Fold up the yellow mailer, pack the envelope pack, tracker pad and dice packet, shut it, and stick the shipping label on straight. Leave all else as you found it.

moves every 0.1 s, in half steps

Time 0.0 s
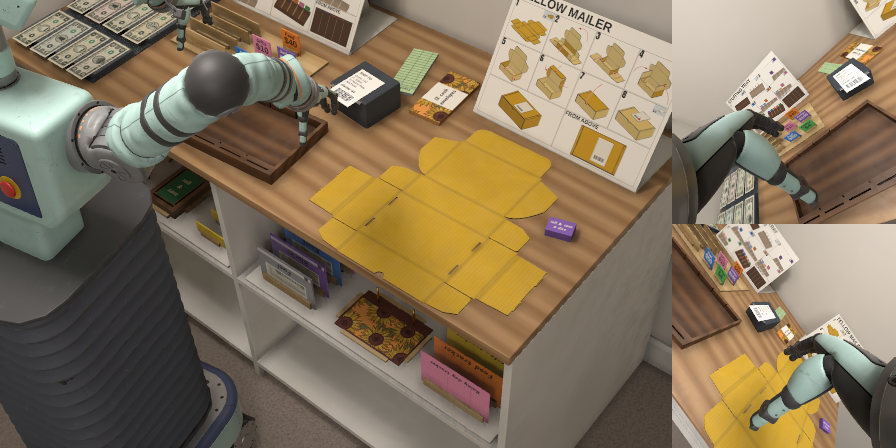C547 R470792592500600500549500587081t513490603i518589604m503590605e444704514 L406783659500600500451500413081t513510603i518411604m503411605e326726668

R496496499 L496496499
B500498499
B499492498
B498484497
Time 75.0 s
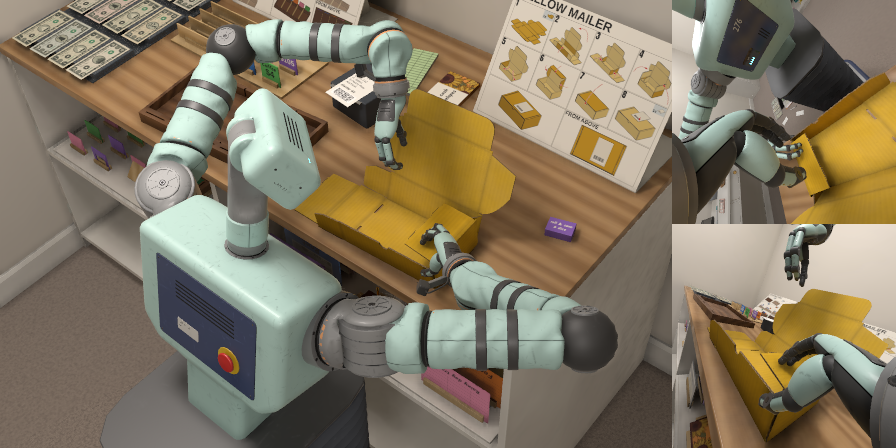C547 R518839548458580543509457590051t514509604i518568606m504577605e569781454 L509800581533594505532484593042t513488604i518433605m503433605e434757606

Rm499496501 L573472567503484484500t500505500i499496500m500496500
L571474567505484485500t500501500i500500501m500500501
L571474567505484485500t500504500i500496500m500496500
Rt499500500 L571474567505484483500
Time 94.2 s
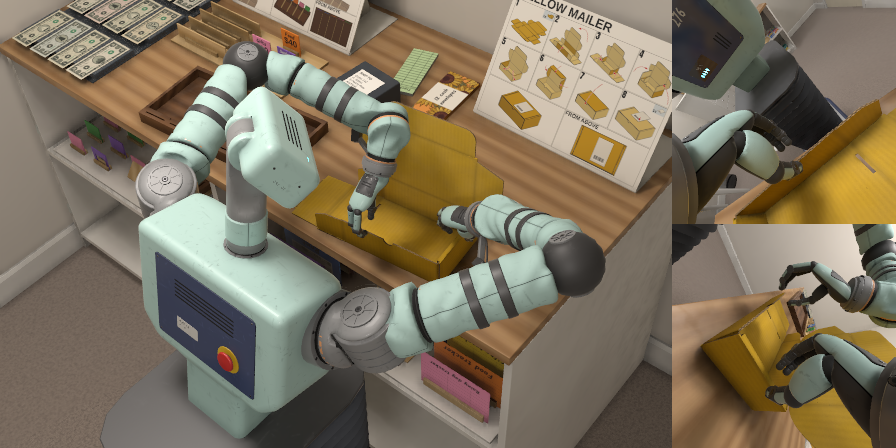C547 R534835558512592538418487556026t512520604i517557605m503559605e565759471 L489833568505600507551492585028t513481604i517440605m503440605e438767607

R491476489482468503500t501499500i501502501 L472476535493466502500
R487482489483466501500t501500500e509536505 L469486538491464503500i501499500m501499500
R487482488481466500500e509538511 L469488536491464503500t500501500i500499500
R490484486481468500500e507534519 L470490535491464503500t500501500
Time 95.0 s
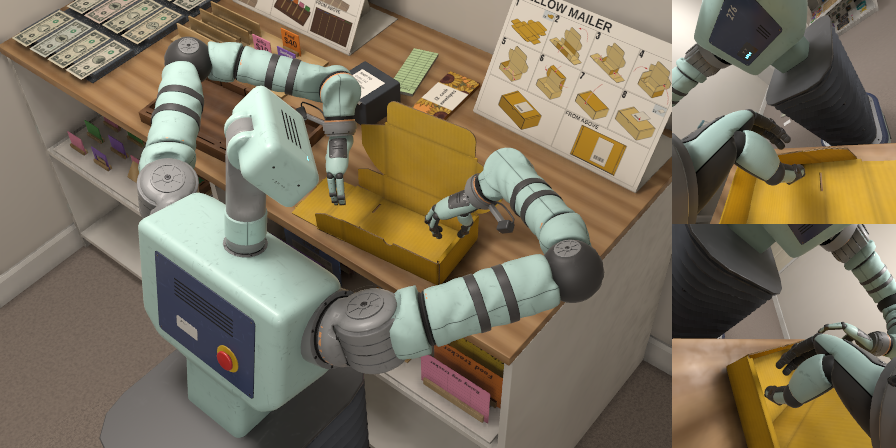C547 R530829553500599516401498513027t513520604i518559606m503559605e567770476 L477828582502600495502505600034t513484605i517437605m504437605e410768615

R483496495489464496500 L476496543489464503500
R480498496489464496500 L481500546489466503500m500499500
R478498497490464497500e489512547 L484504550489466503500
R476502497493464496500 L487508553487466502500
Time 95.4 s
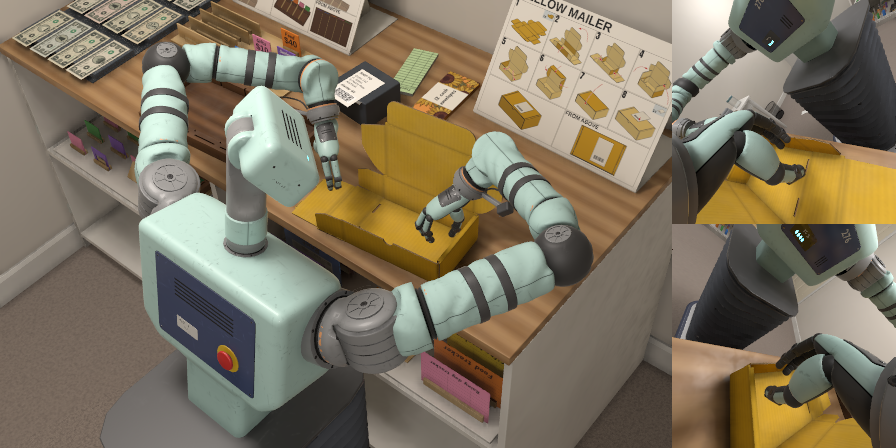C547 R525829552499600508402500481027t513520604i518559606m503559605e565772485 L473829594503599485471515595035t513484605i517437605m504437605e399770615

R475506500495464496500 L492510558485466501500
R472508502497464497500 L493514561485466501500
R472508504499464497500 L493516563487466500500
R472510504499464496500 L493516561487468500500
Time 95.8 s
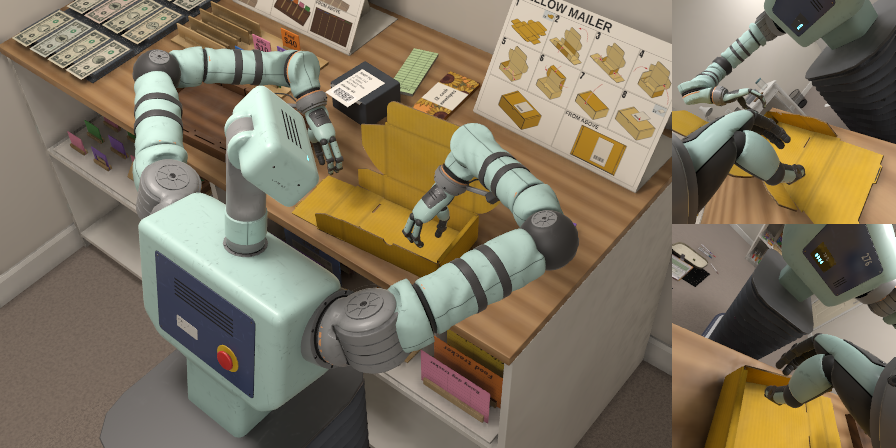C547 R520831552499600505409502458027t513520604i518559606m503559605e561774495 L471831606507597476450524583035t513484605i517437605m504437605e393774615

R472510502497464495500e479516546 L495516561485468501500
R472510502497464497500e480526544 L495516561485466501500
R472510504499462497500e478532541 L494516559487466500500
R472508504499462497500e477532541 L493514554489468501500
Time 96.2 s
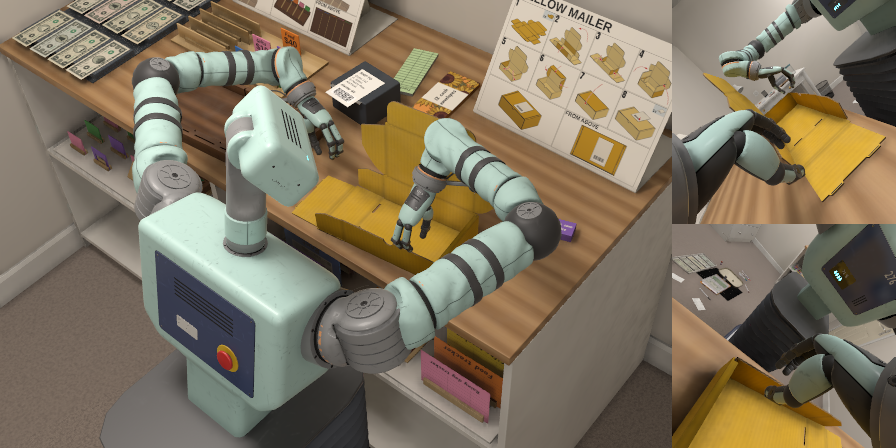C547 R513834554501600504428503431027t513520604i518559606m503559605e557778504 L470836622515593466429534562035t513484605i517437605m504437605e392779615

R472510502499464497500e475538540 L496506532494480500500
R475510500499468497500e477560533
R485504500501480498500e485550520
Re493522508
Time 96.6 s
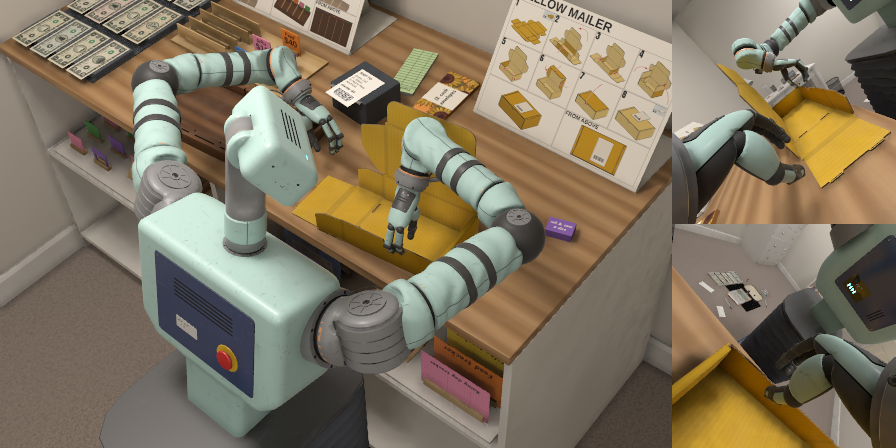C547 R508836554502600503443504418027t513520604i518559606m503559605e553788510 L469837625517592465426535557035t513484605i517437605m504437605e391780615

L501496496500500500500
hold
hold
hold
R500498494 L501498496
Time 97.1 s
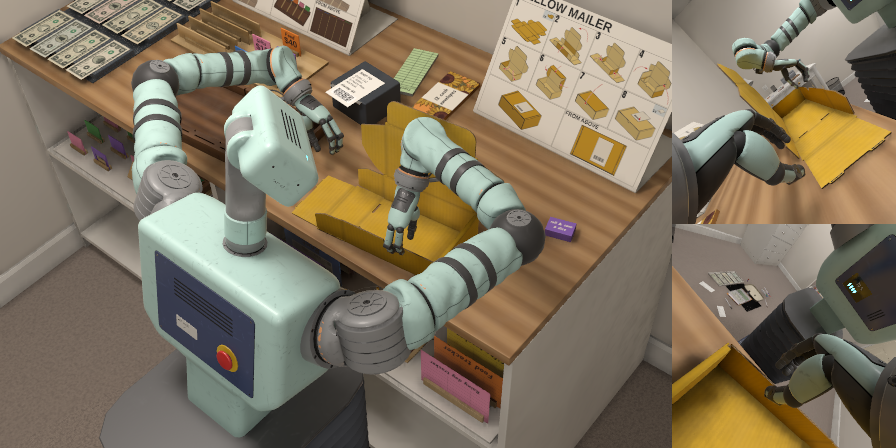C547 R508836554502600503443504418027t513520604i518559606m503559605e552788510 L469837625517592465426535557035t513484605i517437605m504437605e391780615

Re499490502 L504498495
R500498494
R499498496500500500500
hold
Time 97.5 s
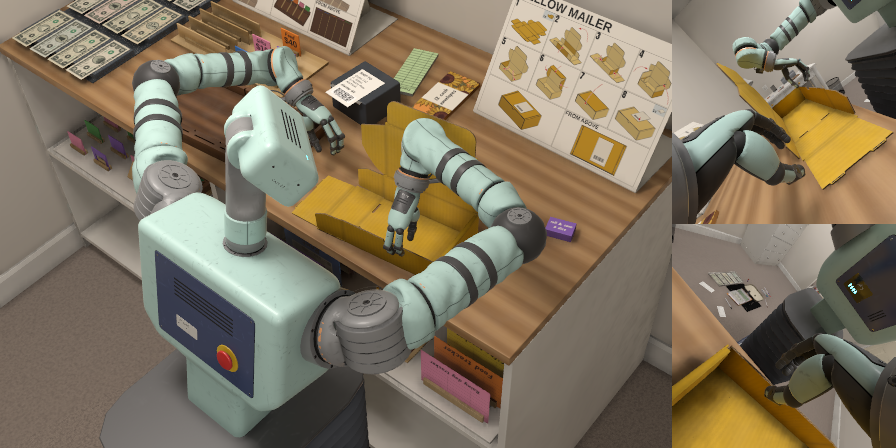C547 R508836554502600503443504418027t513520604i518559606m503559605e553787510 L470837625517592465426535557035t513484605i517437605m504437605e392780615

hold
R501526498501500498500t500502500i500498500m500499500
R502554501503500497500t501507499i499495499m500497499
R502558501t500501500i500499500m500499500
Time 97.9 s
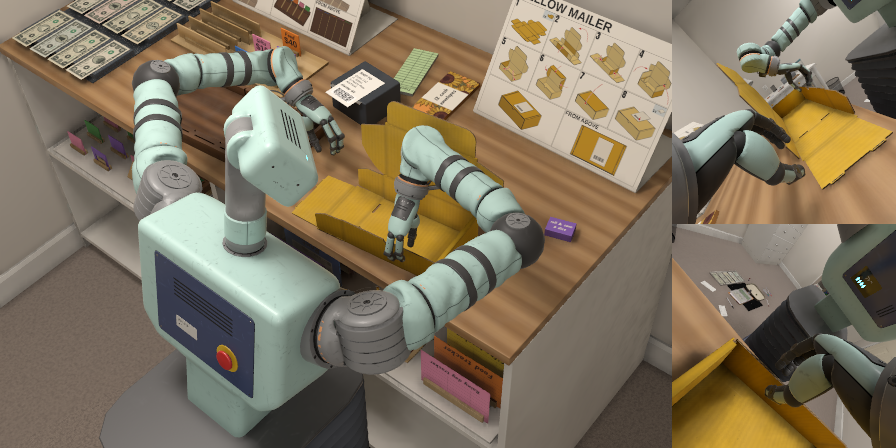C547 R509842554503600504443505418023t513522604i518557605m503558605e552791510 L470837625517592465426535557035t513484605i517437605m504437605e392780615

R503550499503502499500t500507499i500495499m500497500
R501542498t499500500i500499500m500499500
R501534498
R501518498t501509498i500493499m500496499
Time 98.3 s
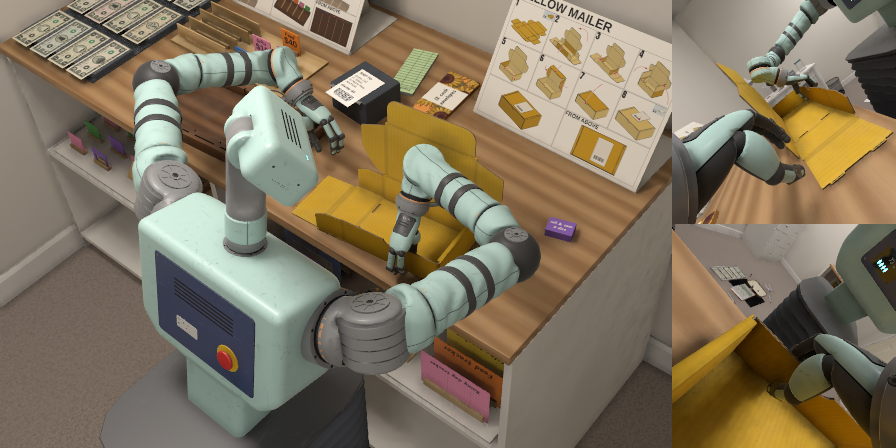C547 R509853554503600505442506419018t513525604i518554605m503556605e551799510 L470837625517592465426535557035t513484605i517437605m504437605e392780615

R501504498t500500501i500499500m500498500
Rt500503500i500498500
Rt501510497i499494498m500496499
Rt500501500i500499500m500496500
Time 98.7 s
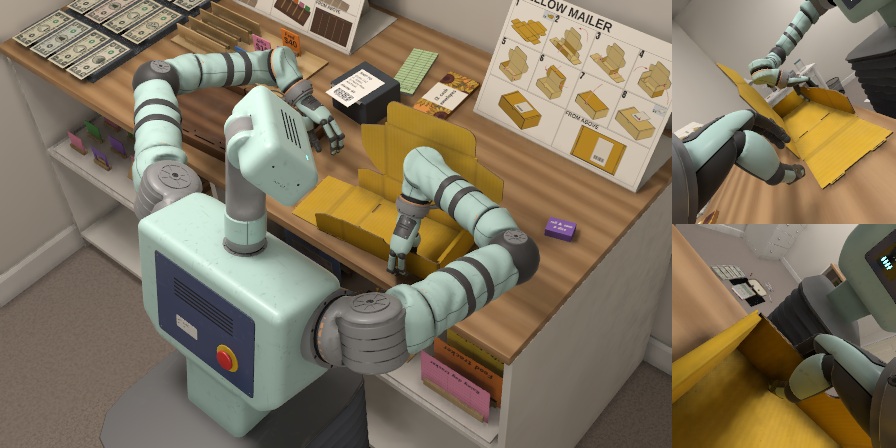C547 R509854555504600505442506419013t513528604i518551605m503554605e551800509 L470837625517592465426535557035t513484605i517437605m504437605e392780615

Rt500504499i500498500m500498500
Rt501510497i500494498m500497499
Rt501513495i500491497m500496498
Rt502517492i499488495m500494497
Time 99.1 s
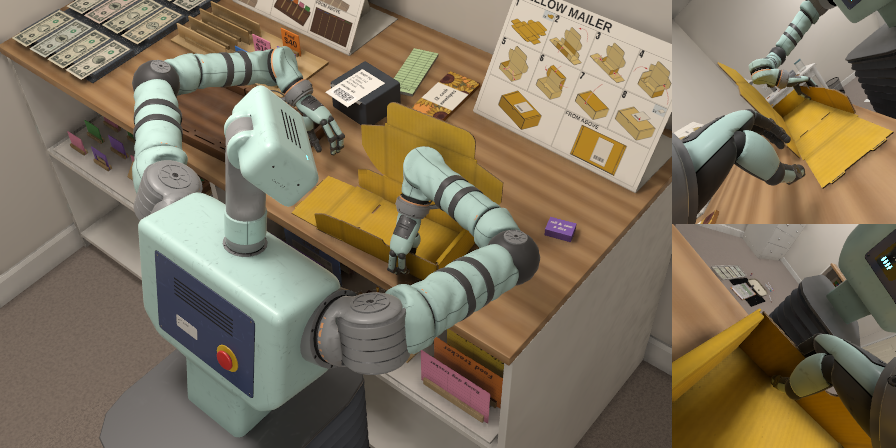C547 R509854555504600505442506419000t514536602i518547604m503549604e551800509 L470837625517592465426535557035t513484605i517437605m504437605e392780615

Rt502518491i499487494m500495498
Ri499486493
Rt503519490i500484493m501495498
R496496492500504500500m501494498
